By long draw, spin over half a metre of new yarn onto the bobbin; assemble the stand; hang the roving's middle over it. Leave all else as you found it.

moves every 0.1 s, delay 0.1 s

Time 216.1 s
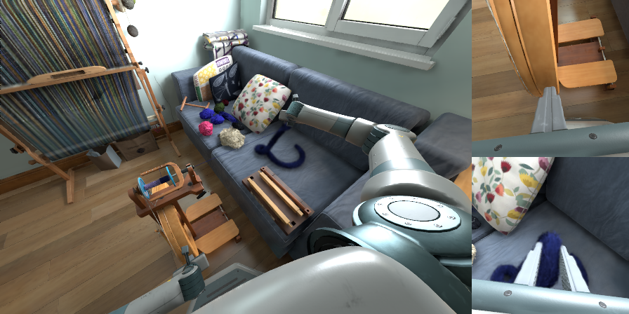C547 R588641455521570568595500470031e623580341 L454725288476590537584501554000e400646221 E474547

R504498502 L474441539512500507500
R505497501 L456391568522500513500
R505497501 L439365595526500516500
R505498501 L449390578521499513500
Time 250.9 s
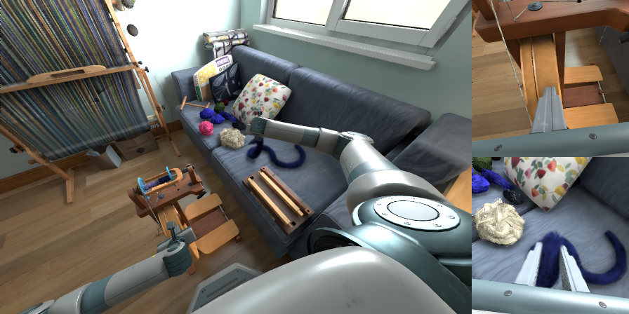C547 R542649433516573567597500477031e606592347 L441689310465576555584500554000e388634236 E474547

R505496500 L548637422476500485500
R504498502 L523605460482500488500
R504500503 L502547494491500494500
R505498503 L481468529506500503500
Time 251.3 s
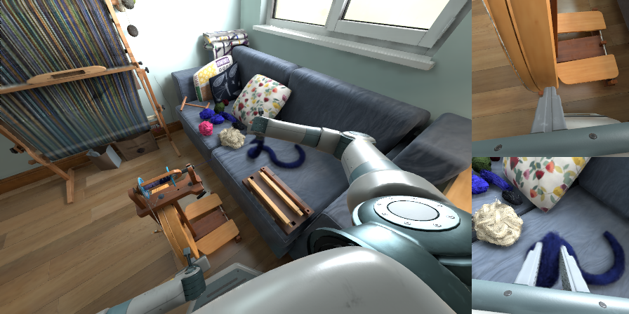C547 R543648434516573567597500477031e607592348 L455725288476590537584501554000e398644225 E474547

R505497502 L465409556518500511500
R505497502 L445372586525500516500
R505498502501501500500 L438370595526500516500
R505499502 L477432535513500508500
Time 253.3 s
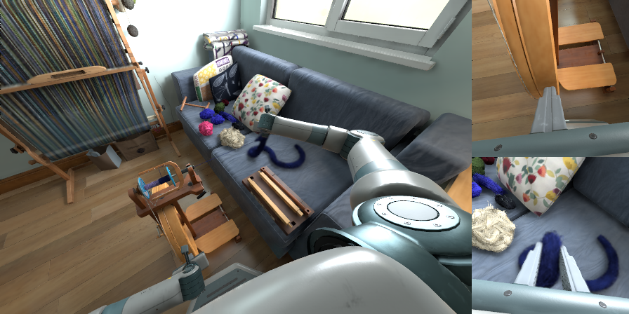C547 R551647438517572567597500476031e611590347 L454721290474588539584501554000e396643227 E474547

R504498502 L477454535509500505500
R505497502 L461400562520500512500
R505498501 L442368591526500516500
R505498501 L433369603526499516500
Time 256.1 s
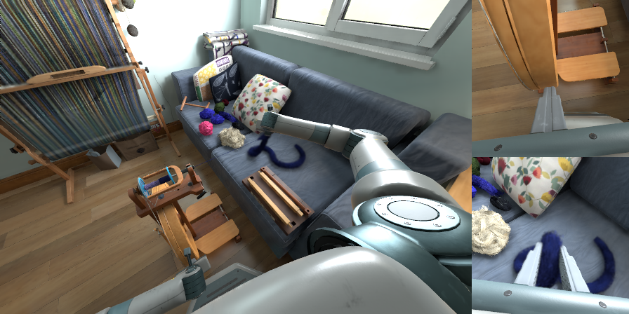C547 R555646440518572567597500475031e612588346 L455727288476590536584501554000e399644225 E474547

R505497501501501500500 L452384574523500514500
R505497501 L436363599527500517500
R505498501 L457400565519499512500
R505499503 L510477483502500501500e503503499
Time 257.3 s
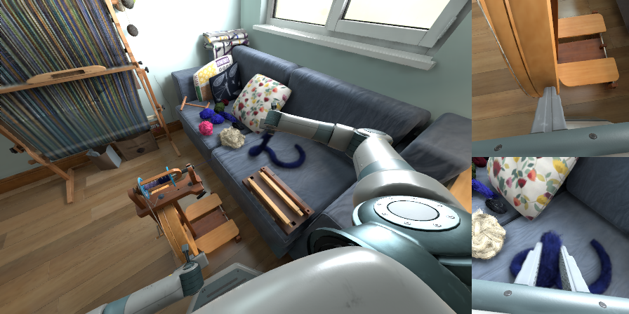C547 R560645443518572567597500474031e614587345 L451719294474587541584500554000e397643227 E474547

R505498501 L443379586523499515500
R505498502 L487447517509499506500
R505498502 L537527439492500495500e518519476
R505496500 L560600405480500487500
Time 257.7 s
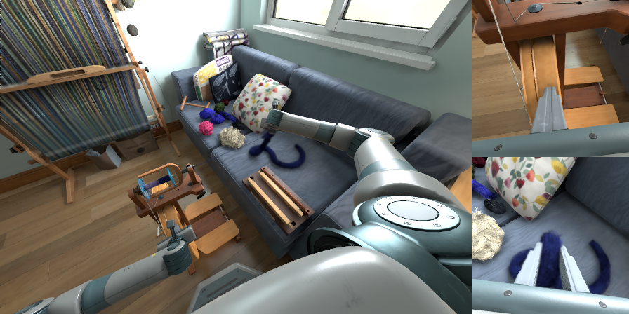C547 R562645443518572567597500474031e615587344 L440688312464575556584500554000e388633237 E474547

R505496500 L553637416475500484500
R504498501 L528615453480500488500
R504500503500501500500 L506562487489500493500
R504499502 L484482523504500501500
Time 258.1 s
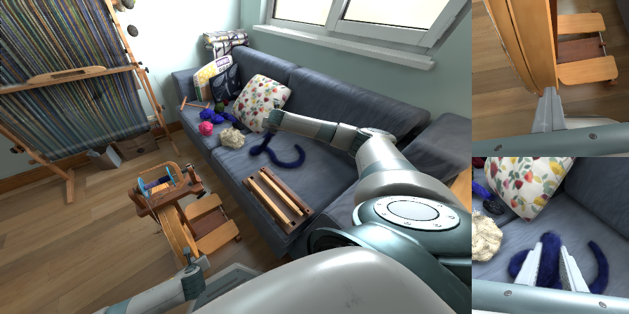C547 R563645444518572567597500474031e616586345 L455725288475590537584501554000e398643226 E474547

R505497501 L468418550516500509500
R505497501 L449377580524500515500
R505497501 L437365598526500517500
R505498502 L467417550515499510500
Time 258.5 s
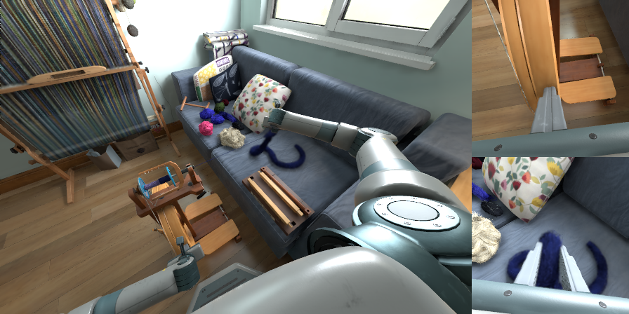C547 R565644445519572567596500473031e616586345 L445702304468581550584500554000e393640230 E474547

R504499502 L520494466499500499500e508509490
R505497501 L555575411484500490500e529531462
R505496500501500500500 L558628407477500485500e535534459
R505496501 L538629438477500486500
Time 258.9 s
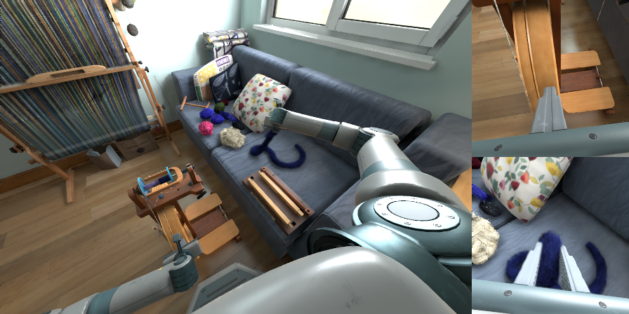C547 R566644445519572567596500473031e617585344 L448700298468581549584500554000e391638232 E474547

R504499502 L515586473
R504499503 L493515508497500497500
R505498502 L474441539512500506500
R505497501 L456391568522500513500
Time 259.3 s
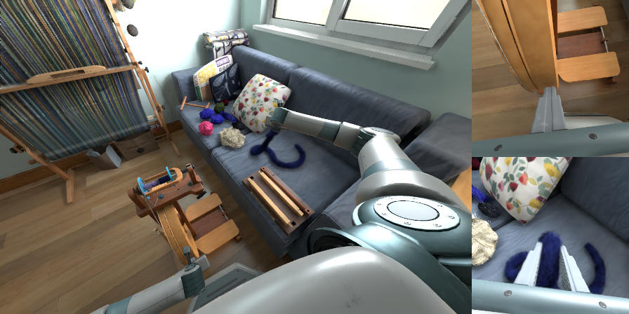C547 R568644446519571568596500473031e617585344 L453724290476590537584501554000e398643226 E474547

R505497501 L439365596527500517500
R505498501 L450390577521499514500
R505499502 L498463501505499503500
R505498502 L544544428489500493500
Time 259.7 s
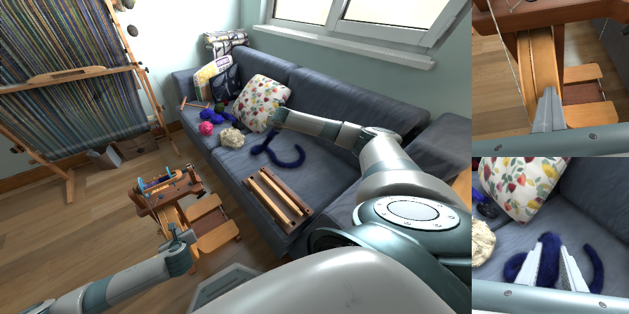C547 R569644447519571567596500473031e618585343 L438688315464574557584500554000e388634237 E474547

R505496500501501500500 L560610405479500486500
R505496500 L548637422476500485500
R504498502 L524606460481500489500e520514487
R504500503 L502547494491500494500e504501504
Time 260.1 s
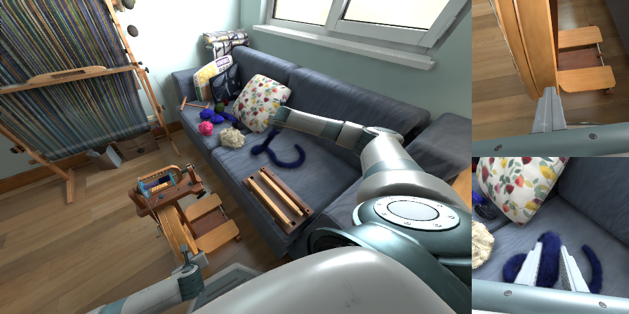C547 R571643448519571568596500472031e619584344 L454719290474588540584501554000e396642227 E474547

R504498502 L481467529506500503500
R504497501 L464408556518500511500
R505497500 L445372585525500516500
R505497501 L438370596526500516500
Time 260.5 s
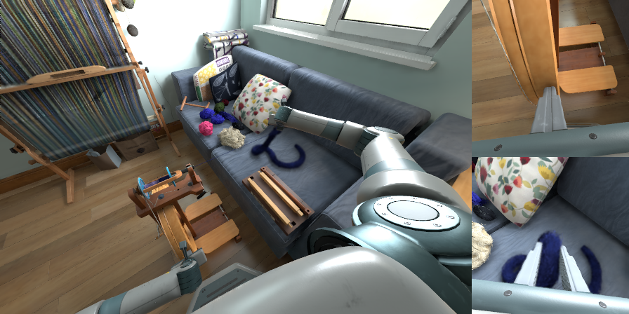C547 R572643449519571568596500472031e619584343 L449711297471585545584501553000e395641229 E474547

R505499502 L477432535512500507500
R505499502 L529511452496500497500
R505497501 L558589407482500489500
R505495500 L556635410476500485500e537534461
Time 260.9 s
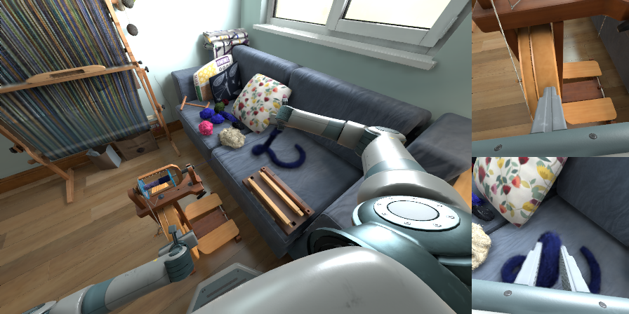C547 R574644449519571568596500472031e620584342 L444693305466578553584500554000e389635235 E474547

R505497501 L533622446479499487500
R504499502 L510574480
R505499502 L488498516500500499500
R505497501 L471429545514500508500
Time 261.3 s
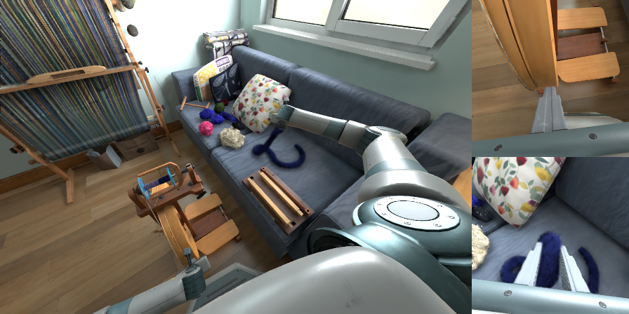C547 R576643450519571568596500472031e620583342 L455726288476590536584501554000e398644226 E474547

R505497501 L453383574523500514500
R505497501500501499500 L437363599527500517500
R505498502 L459403564518500511500
R504498502 L510478481502500501500
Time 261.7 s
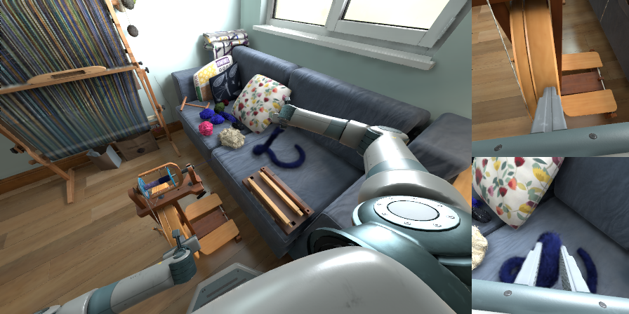C547 R577643451520571568596500472031e620583343 L440693311465576555584500554000e390637234 E474547

R505498501 L550561419486500491500
R505496500501500500500 L559620406477500486500e536536458
R505496500 L543635430476500485500e532526472
R504499502 L519596467
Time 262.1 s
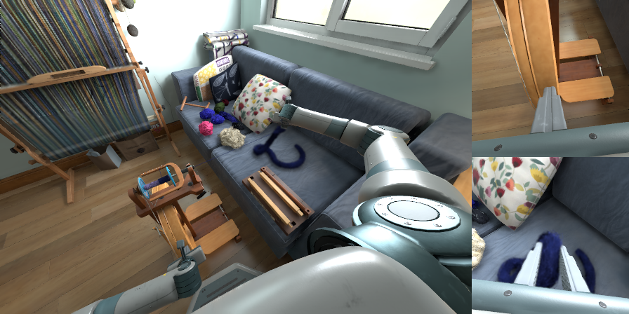C547 R579642451520571568596500471031e621582343 L451709294471585545584500554000e393640230 E474547

R504499503 L498531501495500496500
R504498502 L477454534509500505500
R505497501 L460399562520500512500
R505497501 L442368590526500516500
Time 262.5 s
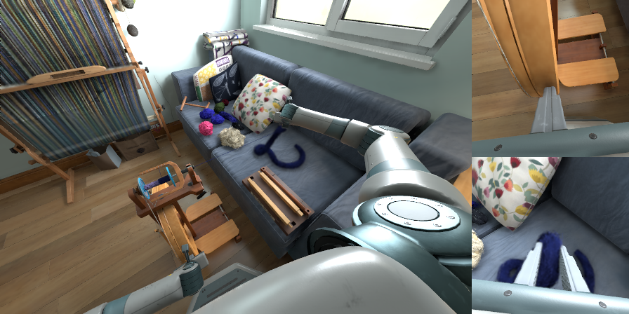C547 R580643452520571568596500471031e621582342 L451719294474587541585500553000e396642227 E474547

R505498501 L434369602526499516500
L448407581518499512500
L471449544
L490480515504500503500
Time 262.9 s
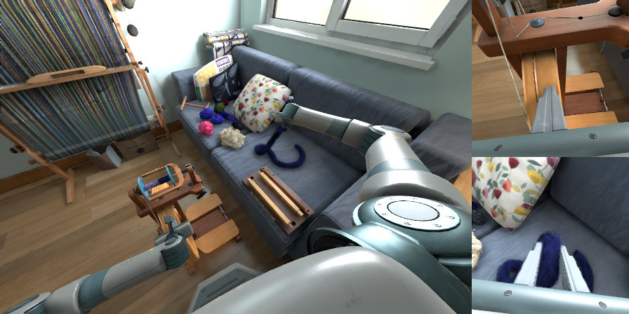C547 R582643453520571568596500471031e622582341 L433681322461570560584500554000e385630241 E474547

L497493503
hold
R500498499
hold
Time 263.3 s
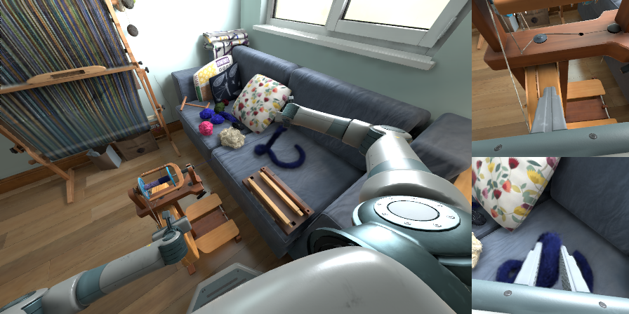C547 R582642453520571568596500471031e622582342 L432680323461569561584500554000e384629242 E474547

hold
hold
R501498500 L534532446492500495500
R503498500500501500500 L564569399484500489500e532538458
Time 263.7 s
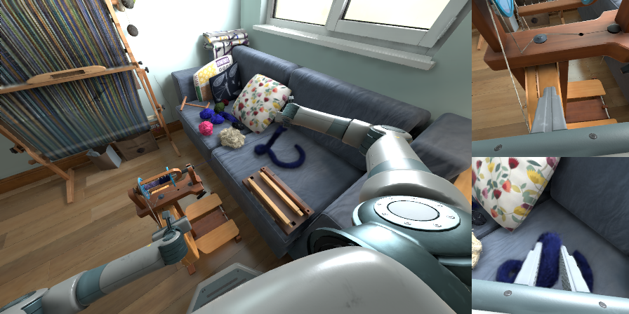C547 R582642453520571568596500471031e622582342 L432680323460569561584500554000e384629242 E474547

R504497501 L575615382476500484500e539545448
R505496500 L560642404473500483500e537536458
R504498501 L533624444477500486500e526521477
R504499502 L510574480486500491500e511507495
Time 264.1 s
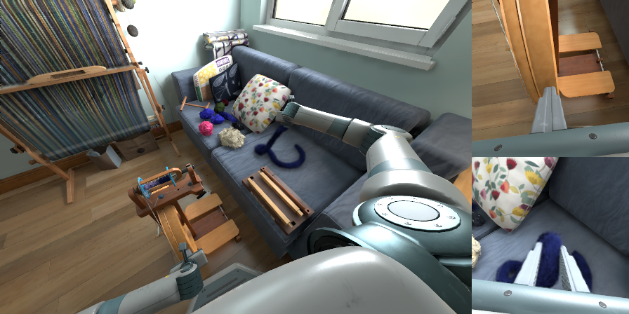C547 R583642453521571568596500471031e622582342 L453715292472586542584501554000e394641229 E474547

R504499502 L488498516501500499500
R505498501501500500500 L471429545515500508500
R505497501 L452384574523500514500
R506497501 L436362599527499517500
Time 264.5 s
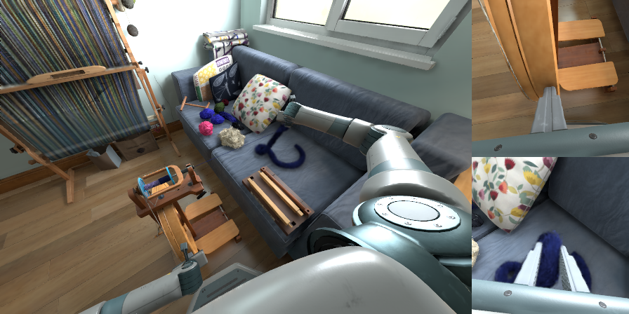C547 R585642454521571568596500471031e622581342 L449710298472584545585500553000e393640230 E474547

R505497502 L456401565519499512500
R505498502 L509478483502499501500
R505498501 L550561419486500492500e527529467
R506495500 L560620406477500486500
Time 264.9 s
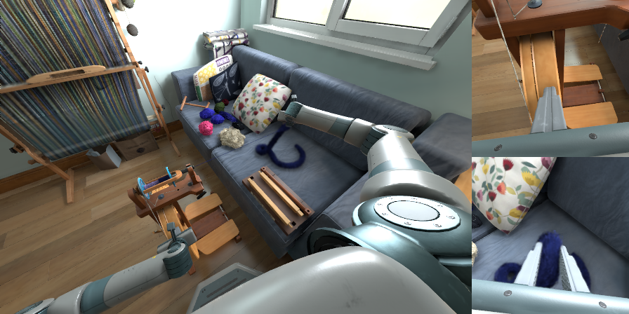C547 R586642454521571568596500471031e623581341 L442690308465576555584500554000e388633236 E474547

R505496500 L543634430476500486500
R504499502 L519596467483500489500
R503499502 L497531501494500496500
R504498502 L477454534509500505500
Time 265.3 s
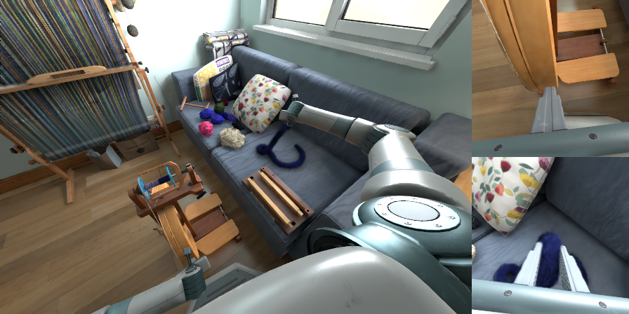C547 R588641455521570568596500471031e623581341 L455726288476590536584501554000e398643227 E474547

R505497501500501500500 L460399562520500512500
R505497501 L442368591526500516500
R505498501 L444380587523500514500
R505499502 L488447518509500505500
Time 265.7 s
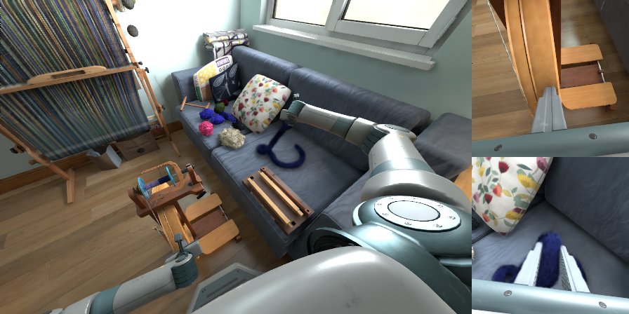C547 R589641456521571568595500470031e623580342 L443697308466578552584500554000e391638233 E474547

R505498501 L537527440492500495500e518520477
R506496500 L559600406480500488500e534535459
R505495499501500500500 L552638416476500485500e536532464
R504498501 L527615453480499488500
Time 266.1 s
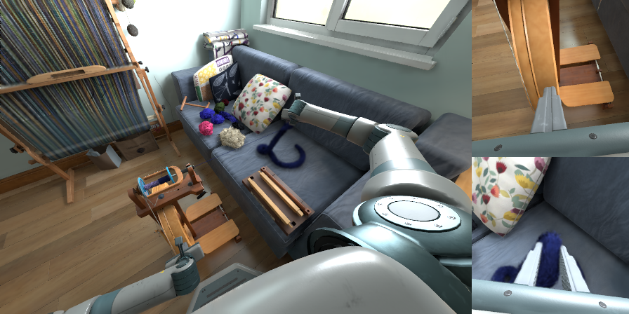C547 R591641457521571568595500470031e624580341 L450705296470583547585501553000e392639232 E474547

R504500502 L507562486489499492500
R504499502 L485482522504500501500
R505497501 L468418550516500509500
R505497501 L449377580524500515500
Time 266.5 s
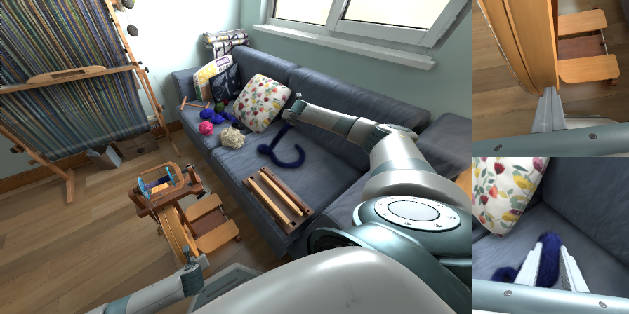C547 R593641457521570568595500470031e624580341 L452722292475589539584500554000e397643227 E474547

R505497501 L436364599526500517500
R505498502 L466416550516499510500
R505498502 L520494466499500499500
R505497501 L555576411484500490500e530532462
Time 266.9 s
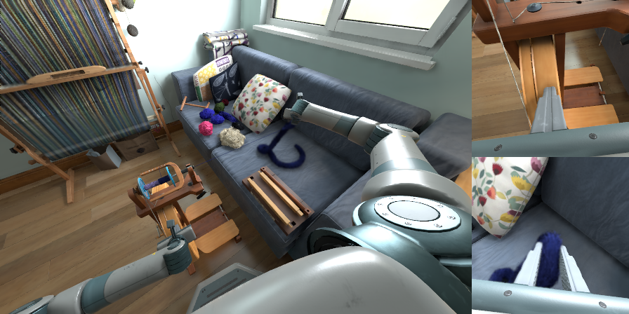C547 R594641458521570568595500470031e624580340 L438687314464574557584500554000e387633238 E474547

R505495499501501500500 L558628408476500485500
R505497500 L537629438477500486500
R504499502 L515586474
R504499502 L493515508497500498500
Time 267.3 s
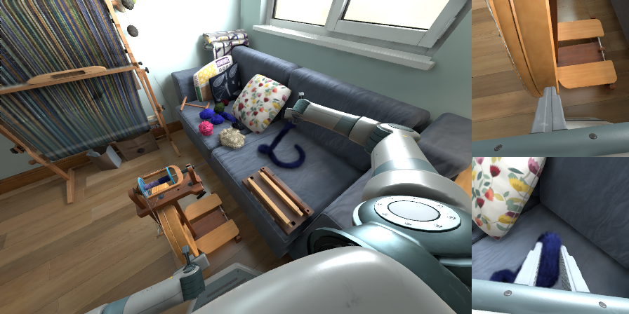C547 R596640459522570568595500469031e624579341 L454722289475589538584501554000e396642228 E474547

R505497501 L475442539512500507500
R505497501 L457391568522500513500
R506497501 L438365596527500516500
R505498501 L450390577521499513500
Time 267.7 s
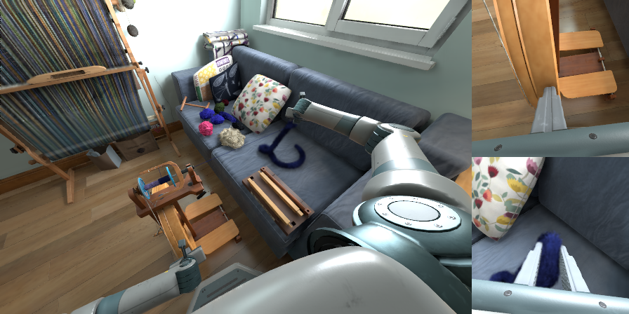C547 R597640459522570568595500469031e624579341 L447706300470583547585501553000e394640230 E474547

R505499502 L498463500506499503500
R505498501 L544544429489500493500e523525472
R505496500 L560610405479500487500e534536459
R505495500 L548637423476500485500
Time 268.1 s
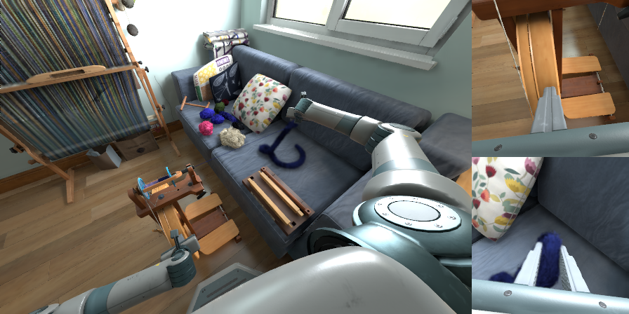C547 R599640460522570568595500469031e625579340 L446696301467579551584500554000e390636234 E474547

R504498501 L523606460482500488500
R504499502500501499500 L502547494491500494500
R505498501 L481468529506500503500
R505497501 L464409556518500511500
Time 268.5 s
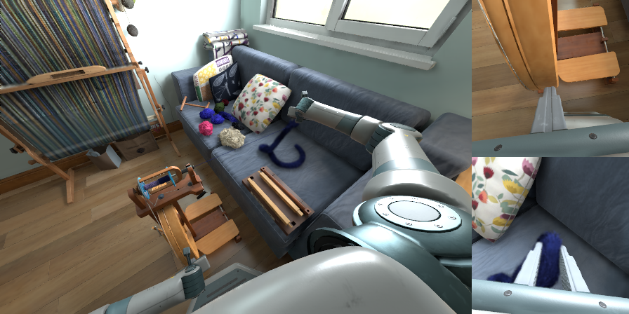C547 R601640461522570568595500468031e625579340 L454726289476590536584501554000e397643227 E474547

R505497501 L445373585525500516500
R505497501 L438370594525499516500
R505498502 L476432534512499508500
R505498502 L529511452495500497500
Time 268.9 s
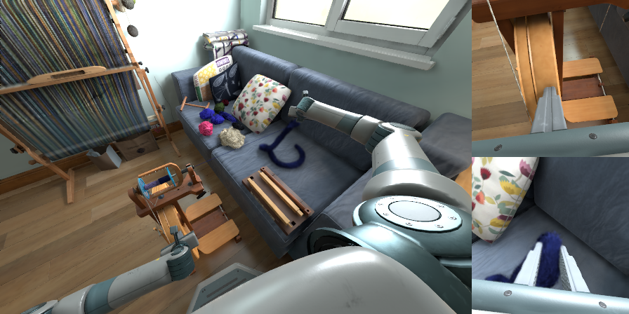C547 R602639461523570568595500468031e625579341 L438690314464575556584500554000e388635236 E474547

R505497500 L558588407482500488500e532534460
R505495499 L556634411476500485500
R505497500 L533623446479500487500
R504499502 L511575480
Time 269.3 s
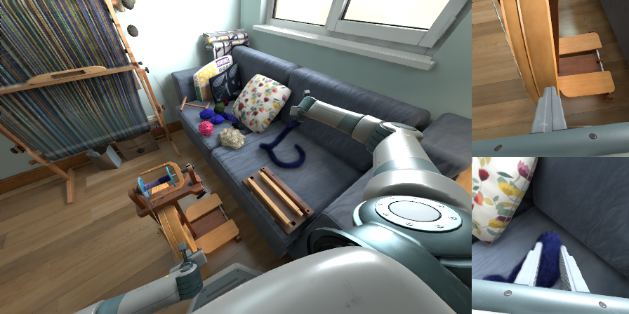C547 R604639462523570568595500468031e625578341 L453714292472586543584501554000e394641230 E474547

R504499502 L489498516500500499500
R505498501 L471429544514500508500
R505497501501500500500 L453384574523500514500
R505497501 L436363599527500517500
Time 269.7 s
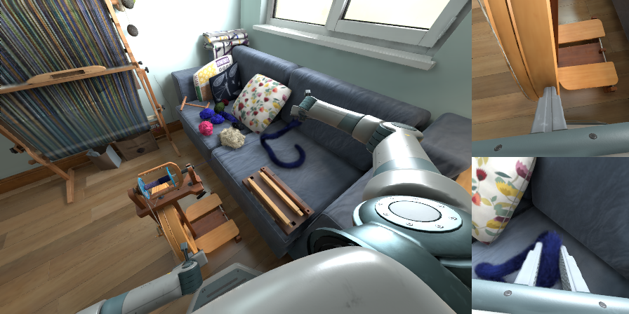C547 R605639462523570568595500468031e625578340 L450715295473586543585500553000e395641229 E474547

R505498501 L458403564518499511500
R505498502 L510478482502499501500
R505498501 L550561419486500491500
R505495499 L560621406478500486500e536536458
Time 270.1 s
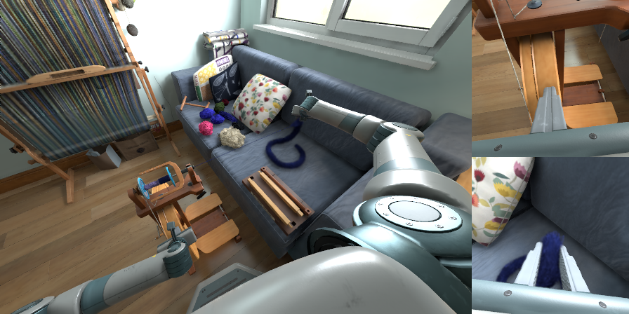C547 R607639463523570568595500468031e626578339 L442690308465576554584500554000e387633237 E474547

R505496500 L543635430477500486500
R504498501500501500500 L519596467483500490500
R504499502 L498531501494500496500
R504498501 L477454534509500505500
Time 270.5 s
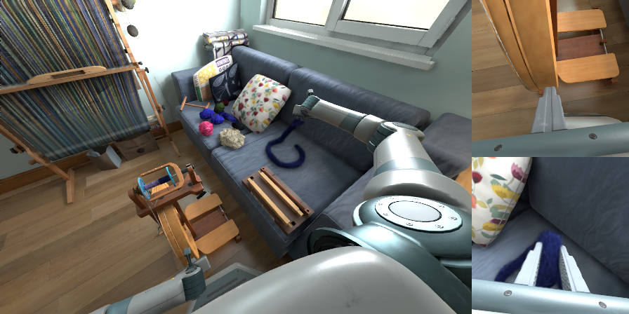C547 R609639464523570568595500468031e625578340 L455726288476590536584501554000e398643227 E474547

R505497501 L460400562520500512500
R506497501 L441368590526500516500
R505497501 L434369602526499516500
L448407581518500511500
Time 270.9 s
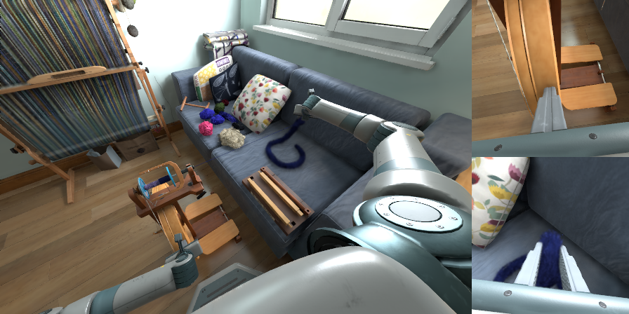C547 R610638465524570568594500467031e625578341 L442698308466578552584500554000e391637234 E474547

L471449543510500506500
hold
L497493503
hold
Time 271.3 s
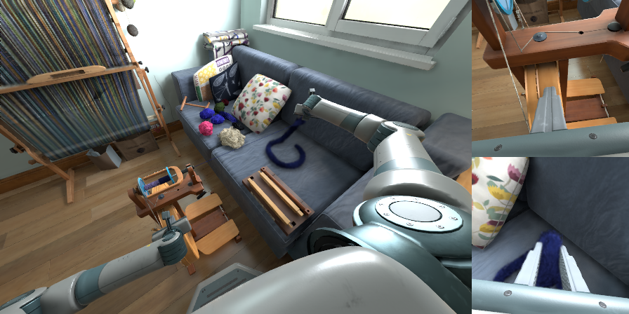C547 R611638464524570568594500467031e626577340 L432680323461569561584500554000e384629242 E474547

hold
hold
hold
R500498499
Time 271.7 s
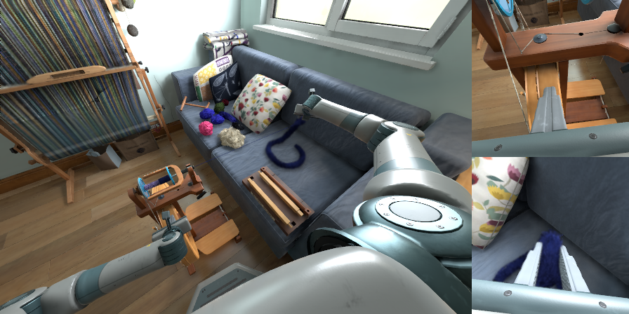C547 R611638464524570568594500467031e626577340 L432680323461569561584500554000e384629242 E474547

hold
hold
R501498499 L521520466495500497500
R502498500 L554552415487500492500e527533468
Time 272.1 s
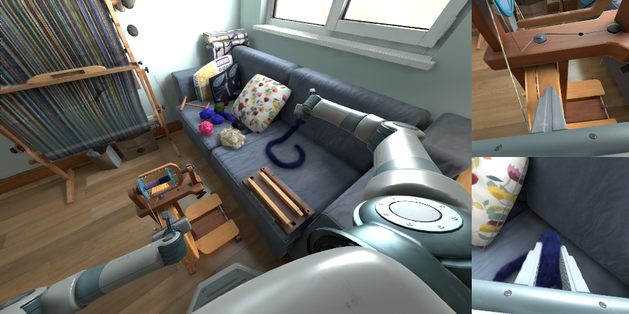C547 R611638464524570568594500467031e626577340 L433681322461569561584500554000e384629242 E474547

R504498500 L571595388479500487500e537544453
R505497500 L565631397474500484500e538540455
R505497501 L544637428475500484500e532528469
R504498502 L519597466
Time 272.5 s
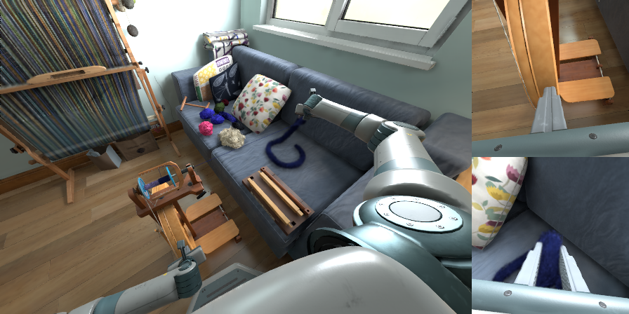C547 R612638465524570568594500467031e626577340 L451709294471584545584501554000e393639231 E474547

R504498502 L497531501494500496500
R505498501 L476454535509500505500
R505497500 L460399563520500512500
R505497500501501500500 L441368591526500516500
